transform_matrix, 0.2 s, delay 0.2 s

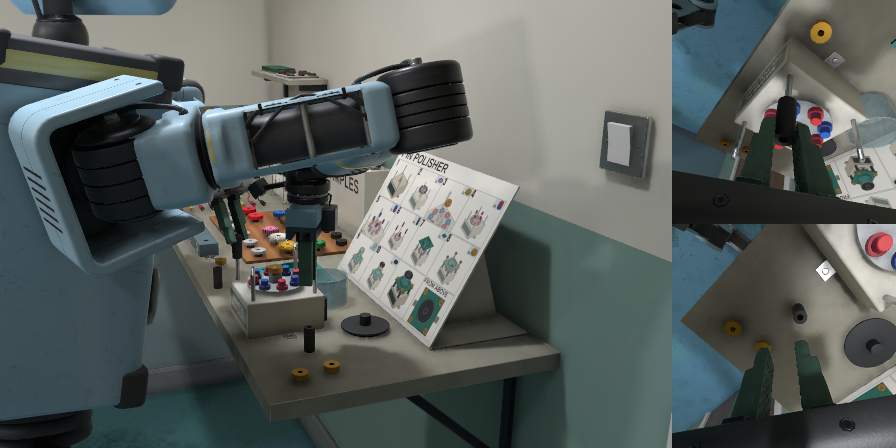R 340 -120 140, 0 0 -100, 70 71 0, 21. L 339 110 149, 7 -41 -91, 99 17 0, 17. Base. Camera -271 -1024 529, 57 78 -27, 81 -59 1
right matrix: -0.710 0.704 0.000 0.340 0.704 0.710 0.004 -0.120 0.003 0.003 -1.000 0.140; gripper: 0.021
left matrix: -0.153 0.986 0.071 0.339 0.896 0.169 -0.411 0.110 -0.417 0.001 -0.909 0.149; gripper: 0.017
base: 0.000 0.000 0.000

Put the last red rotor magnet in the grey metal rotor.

right matrix: -0.710 0.704 0.000 0.340 0.704 0.710 0.004 -0.120 0.003 0.002 -1.000 0.140
left matrix: -0.154 0.985 0.072 0.339 0.897 0.170 -0.408 0.111 -0.414 0.002 -0.910 0.108; gripper: 0.014
